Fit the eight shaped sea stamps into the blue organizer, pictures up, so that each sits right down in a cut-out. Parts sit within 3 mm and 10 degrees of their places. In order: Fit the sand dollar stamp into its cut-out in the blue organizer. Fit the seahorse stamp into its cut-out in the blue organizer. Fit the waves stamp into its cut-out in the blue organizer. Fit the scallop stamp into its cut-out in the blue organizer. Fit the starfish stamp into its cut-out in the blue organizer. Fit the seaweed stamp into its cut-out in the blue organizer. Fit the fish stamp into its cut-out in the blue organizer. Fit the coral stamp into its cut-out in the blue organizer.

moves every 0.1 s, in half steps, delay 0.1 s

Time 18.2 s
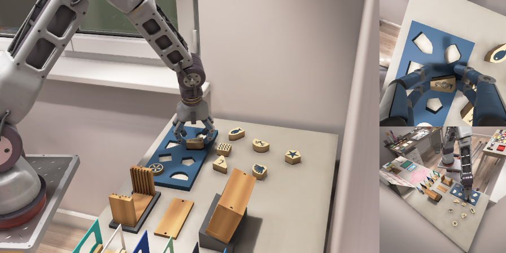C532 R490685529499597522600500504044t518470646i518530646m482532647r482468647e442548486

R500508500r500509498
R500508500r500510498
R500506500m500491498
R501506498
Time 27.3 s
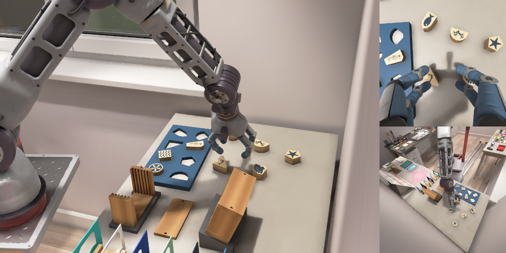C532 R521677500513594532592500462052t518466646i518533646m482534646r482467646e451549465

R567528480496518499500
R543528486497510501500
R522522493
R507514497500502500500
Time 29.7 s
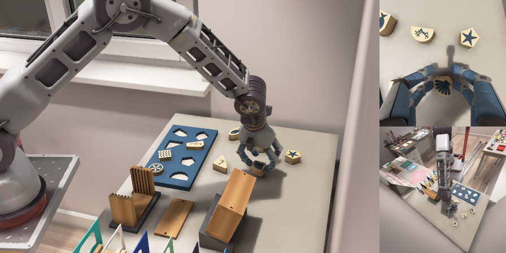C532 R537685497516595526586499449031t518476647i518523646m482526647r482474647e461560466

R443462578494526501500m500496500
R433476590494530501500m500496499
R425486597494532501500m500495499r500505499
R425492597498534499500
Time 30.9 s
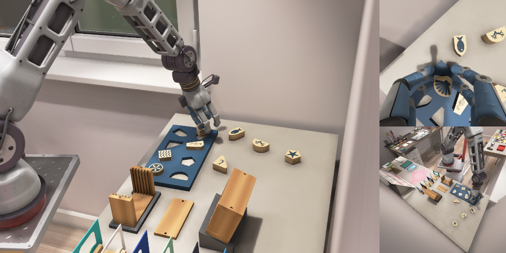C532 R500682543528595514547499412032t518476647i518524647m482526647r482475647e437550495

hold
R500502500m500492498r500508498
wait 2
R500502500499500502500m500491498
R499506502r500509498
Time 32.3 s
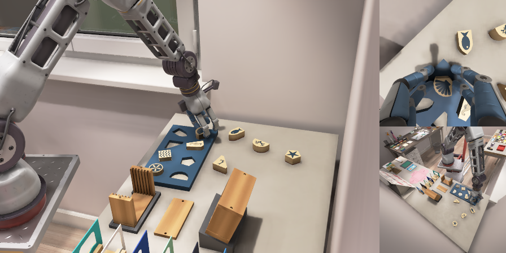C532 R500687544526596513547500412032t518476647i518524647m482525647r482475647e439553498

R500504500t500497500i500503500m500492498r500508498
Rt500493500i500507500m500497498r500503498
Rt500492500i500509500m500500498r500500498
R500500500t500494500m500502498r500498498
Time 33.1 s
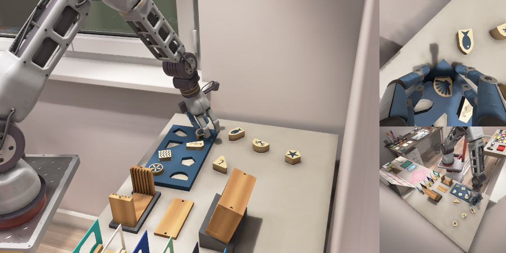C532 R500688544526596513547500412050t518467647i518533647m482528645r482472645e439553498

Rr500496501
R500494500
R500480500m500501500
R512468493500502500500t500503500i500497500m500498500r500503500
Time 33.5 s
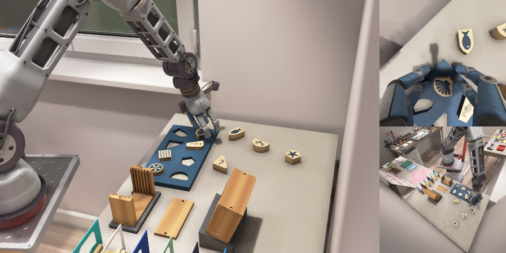C532 R500687544526596513547500412050t518467647i518533647m482532646r482467646e439553498

R537460477496508502500i500496500m500496500
R567460461494516506500t500501500i500499500m500500501r500501500
R589470446492520509500t500501500i500499500m500499500r500501500
R601484440491522511500i500499500r500501500
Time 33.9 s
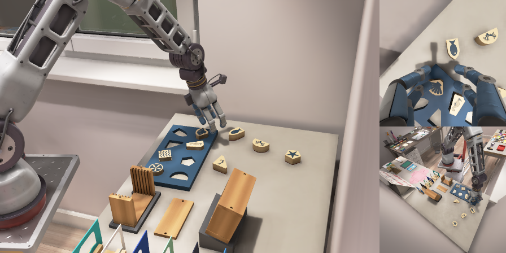C532 R507680540525596510542498409045t518469647i518530647m482530647r482469646e440551494

R604490438491522513500
R604496438493522514500
R606502436494520516500
R604506438497520515500
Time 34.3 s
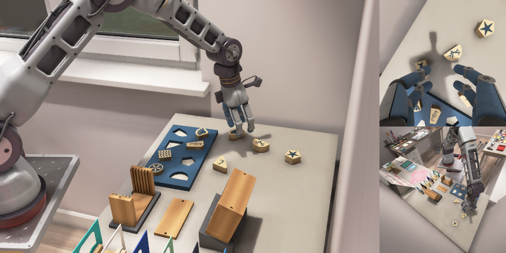C532 R528677527516599501527496404044t518470647i518530647m482530646r482470646e452559489

R604510438500518514500
R601516440501516513500
R591524443502514511500
R574526454503510507500
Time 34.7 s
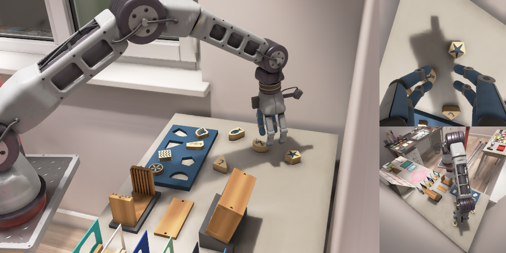C532 R550679514505600499515498401044t518470647i518530647m482530646r482470646e467576483

R554530466502508504500
R534526482501504503500
R516520491
R506508499
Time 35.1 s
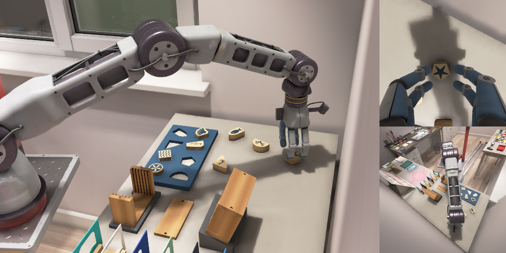C532 R562685506500600500509500400044t518470647i518530647m482530646r482470646e476593479

R500502500
hold
R500500500
hold
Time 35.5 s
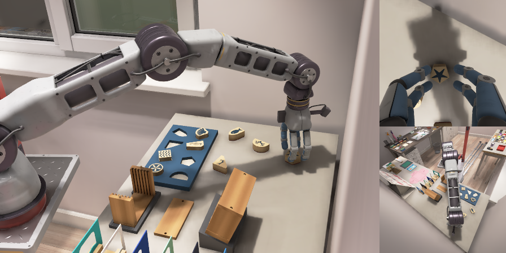C532 R562686506500600500509500400044t518470647i518530647m482530646r482470646e477594479

R501500503
R502502508
R501506513502500501500t500503500i500497500m500498500r500503500
R502510508t500504499i500496499m500496499r500504499
R501512503t500501500i500499500m500499500r500501500
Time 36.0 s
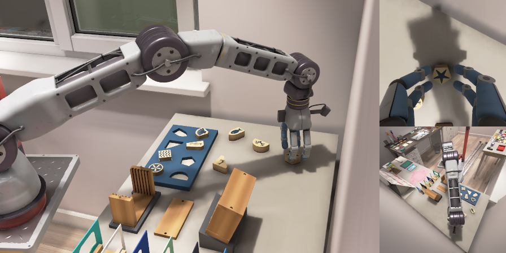C532 R563687507500600500509500400042t518471647i518529647m482529646r482471646e477596480

R500516500t500503500i500497500m500498500r500502500
R500514500t500506500i500495500m500495500r500505500
R500510500t500509500i500491500m500491500r500509500
R500504500t500505500i500490500m500489500r500511500
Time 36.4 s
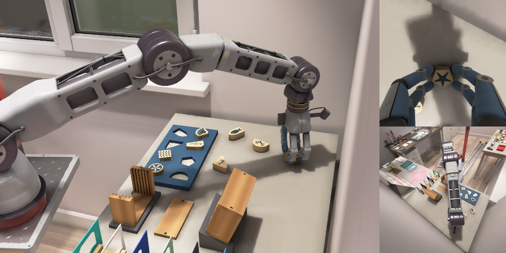C532 R563690508500600500509501400034t518475647i518525646m482526646r482474646e477598480

Rt500505500i500496500m500496500r500504500
Rt500502499i500498499m500499499
Rt500505498i500495498m500497498r500504498
Rm500496498
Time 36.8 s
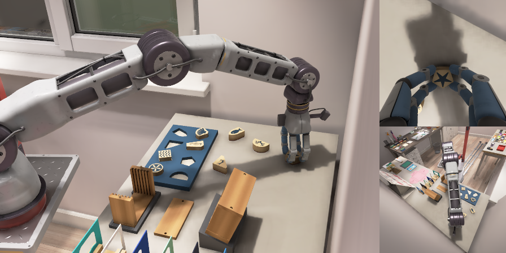C532 R563690508500600501509501400025t519480647i518521647m482521647r482480647e477598480

R498496499i500494498
R494482501500496500500m500496499r500503499
R480468501500488500500
R449462504499468502500
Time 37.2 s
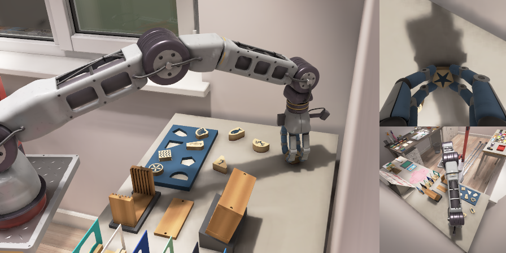C532 R562689508500600500510501400024t519481646i518520646m482520646r482481646e477596480

R416464504499450502500
R392472507499436502500
R381480505499430502500
R376488506499426502500
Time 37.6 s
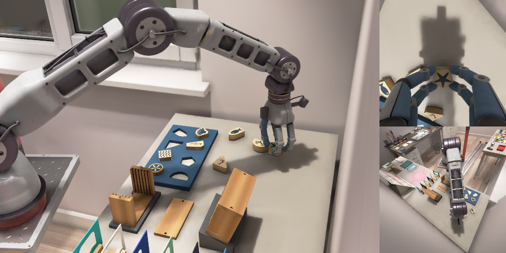C532 R547682508499600500541500409024t519481646i518520646m482520646r482481646e468576480

R375492503501426503500
R375496503501426503500
R375500500500426500500
R375502500501426498500
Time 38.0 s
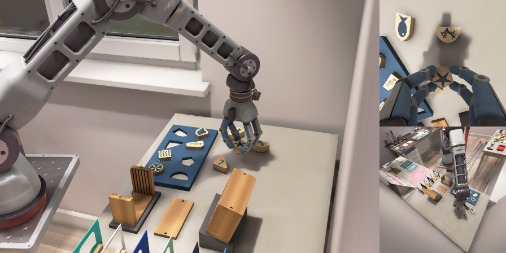C532 R521680509499600500582500443024t519481646i518520646m482520646r482481646e454557480

R379508498500428500500
R389512498500434500500
R406514497499444502500
R431516499499458502500
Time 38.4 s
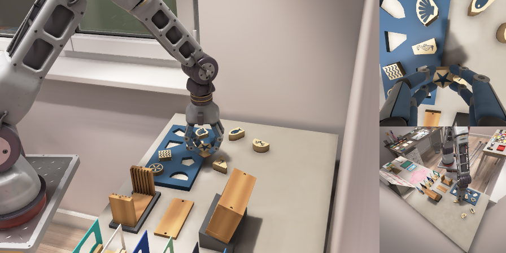C532 R495681509501600500600499491024t519481646i518520646m482520646r482481646e441546481

R457518500499472502500
R477514499501486503500
hold
R498502499499500502500
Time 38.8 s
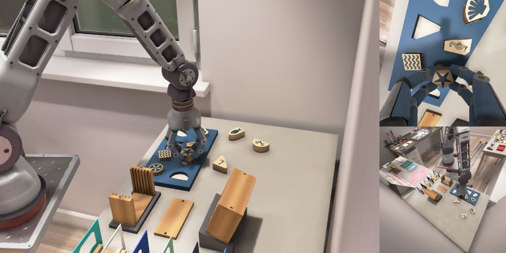C532 R485684509500600500599500514024t519481646i518520646m482520646r482481646e438544482

hold
hold
hold
R503502499
R503504499502500501500
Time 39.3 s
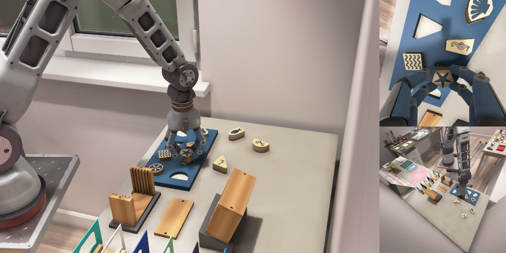C532 R484685509500600499599500514024t519481646i518520646m482520646r482481646e438544482

R504508501
R503508499502500501500
R500510500
R500508500
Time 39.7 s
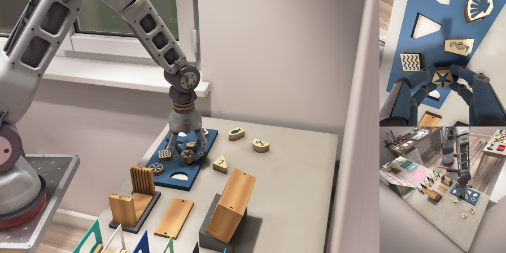C532 R485686509499600500599501514024t519481646i518520646m482520646r482481646e440545482

R500510500
R500508500
R500506500
R500504500
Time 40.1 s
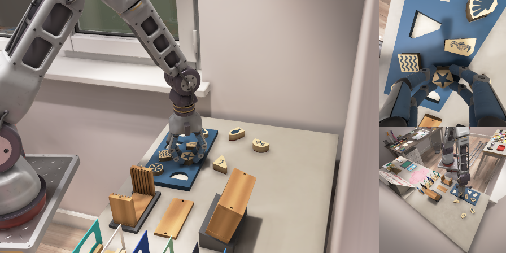C532 R485688508499600500599501514024t519481646i518520646m482520646r482481646e441546483

R500504500t500502500i500496499m500498500r500502500
Rt500501500i500499500m500499500r500501500
Rt500499500i500501500m500501500r500499500
hold
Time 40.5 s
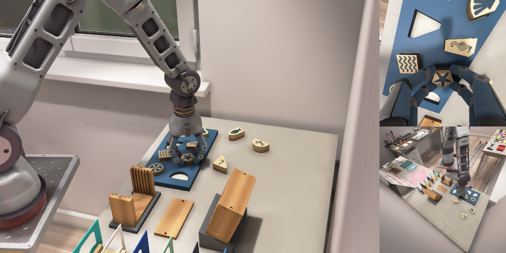C532 R485689508499600500599501514025t519480647i518521647m482520646r482480646e441547483

Rt500499500i500501500m500501500r500499500
Rt500499500i500501500m500502500r500498500
Rt500496500i500504500m500504500r500496500
Rt500494500i500505500m500506500r500494500
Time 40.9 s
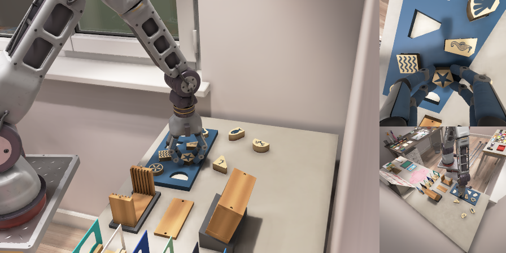C532 R485689508499600500599501514028t519479647i518522647m482522646r482479646e441547483

hold
hold
hold
hold
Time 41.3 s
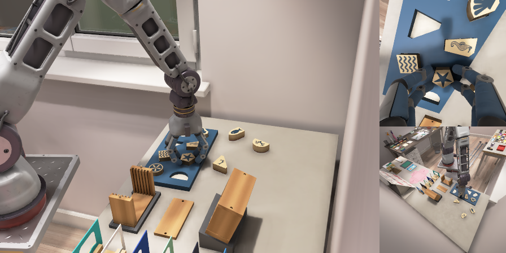C532 R485689508499600500599501514039t519473647i518527647m482527646r482473646e441547483

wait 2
R501486498
R509472497501500498500t500501500m500499501
R539470488502502497500
R569478479
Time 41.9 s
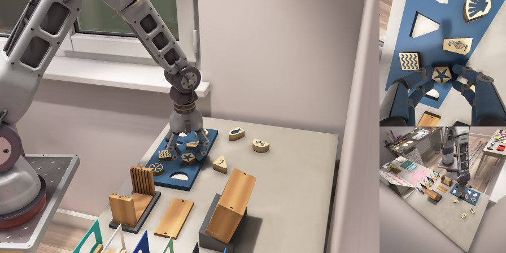C532 R487685508500600501599500514038t519473647i518527647m482527647r482473646e440545482

R588490472499504497500
R590500474498504499500
R573512477
R552514484
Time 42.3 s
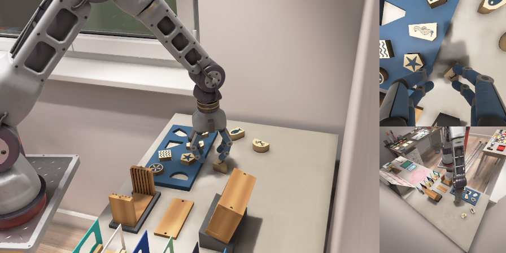C532 R506684502500600501599500511038t519474647i518527647m482527647r482473646e448550477

R527512492
R511508498
hold
R500502500499500502500
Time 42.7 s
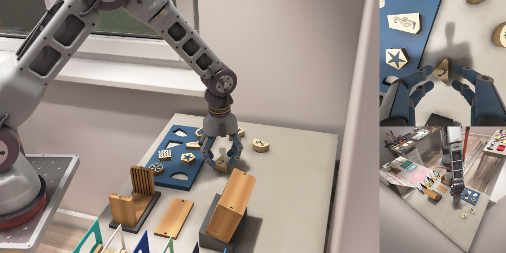C532 R509686501500600501599499511038t519474647i518527647m482527647r482473646e451552477

hold
hold
R499508504498502499500t500502500i500498500m500498500r500501501
R500516507t500502499i500497499m500496499r500502500
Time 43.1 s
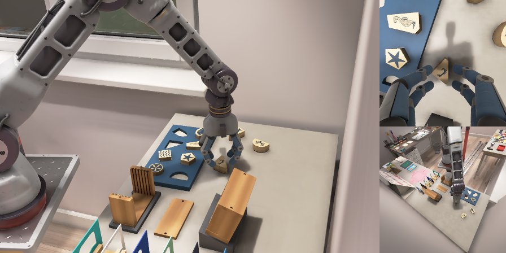C532 R509686501500600500599500511038t519474647i518527647m482526647r482473646e451553477

R501520506500502500500t500505499i500493499m500492498r500506499
R502518501t500503500i500497500m500497500r500503500
R500512500t500505500i500496500m500496500r500505500
R500506500i500496501m500497501r500504501
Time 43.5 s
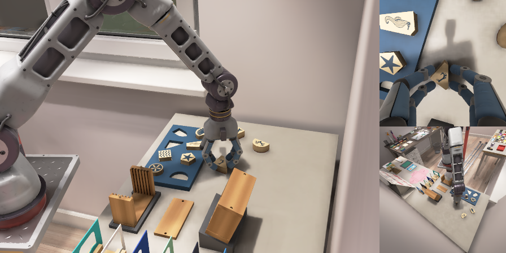C532 R510690502500600500600500510028t519478646i518522646m482521646r482477646e453555479

Rt500504500m500496500r500505500
Rt500504500i500495500m500495500r500505500
Ri500495500r500505500
Rt500501500i500497499r500503499
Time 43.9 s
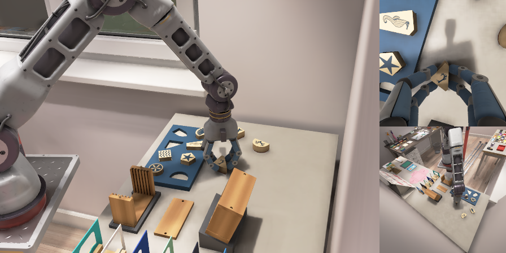C532 R510690502500600500600500510020t519482646i518519647m482518647r482482647e453555479

R500498500t500503499i500493498m500494498r500506498
R497488501501502498500
R494472506502506497500i500494498
R478458519502522497500i500495498m500495498
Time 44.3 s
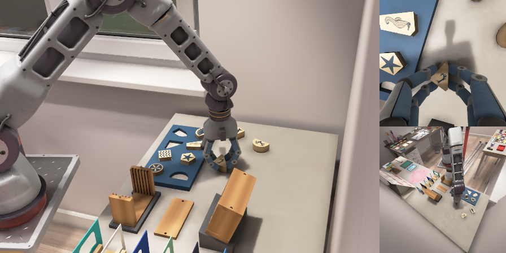C532 R509689502501600500600499509019t519482646i518517647m482516647r482482647e452555478

R462454535502540497500
R443460549502554497500
R436472556504562498500
R432482558504566501500
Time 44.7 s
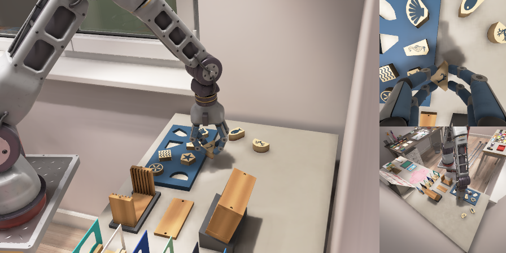C532 R500680510504600501598497478019t519482646i518517647m482516646r482482647e444547480

R433490556505568503500
R429498556503570502500
R430504554503568502500
R435512550502564504500
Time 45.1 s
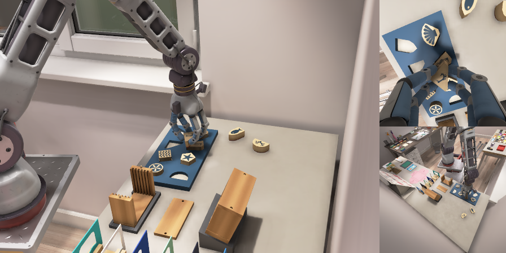C532 R486678522504600502575498434019t519482646i518517647m482516646r482482647e435543485

R442520543501556506500
R456524533499542504500
R470526523499528504500
R485520512499516504500
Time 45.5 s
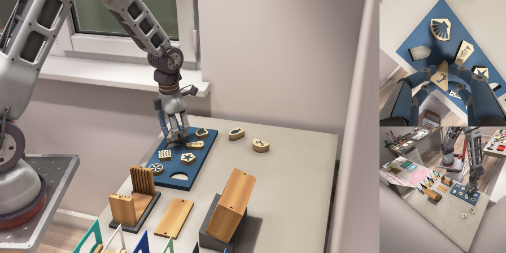C532 R475682530502600501548500412019t519482646i518517647m482516646r482482647e431544492

R495512504
hold
hold
hold
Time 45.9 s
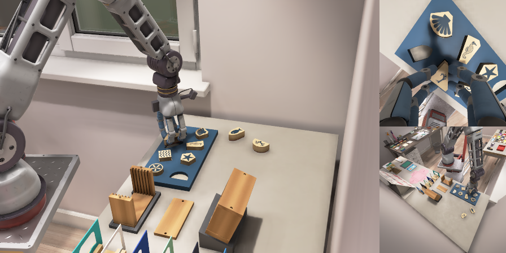C532 R473685531500600500543500410019t519482646i518517647m482516646r482482647e432545494

R500502500
R500506500
R500508500
R500508500
R500508500
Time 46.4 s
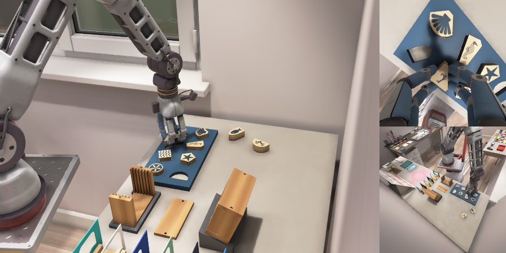C532 R473686531500600501543500410019t519482646i518517647m482516646r482482647e432546495

R500510500
R500510500
R500508500
R500506500
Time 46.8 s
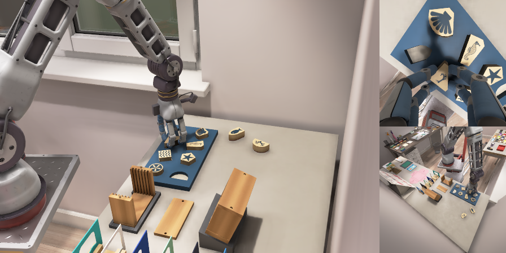C532 R473688531500600500543500410019t519482646i518517647m482516646r482482647e433547495

R501504498
Rt500502499i500498499m500498499r500503499
R500502500t500501500i500499500m500499500r500501500
Rt500499500i500501500m500501500r500499500
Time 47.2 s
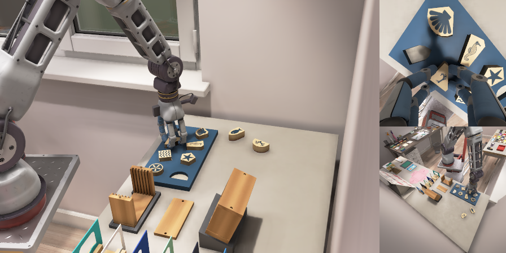C532 R474689531500600501543500410019t519482646i518518647m482517646r482482647e434548496

Rr500499500
Rt500498500i500501500m500501500r500499500
Ri500501500m500501500r500498500
Rt500495500i500505500m500505500r500494500
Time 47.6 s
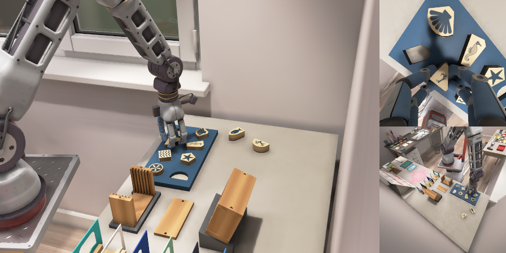C532 R474689531500600501543500410023t519481647i518519647m482518647r482481647e434548496

Rt500495500i500506500m500506500
hold
Rm500503500
hold
Rm500501500
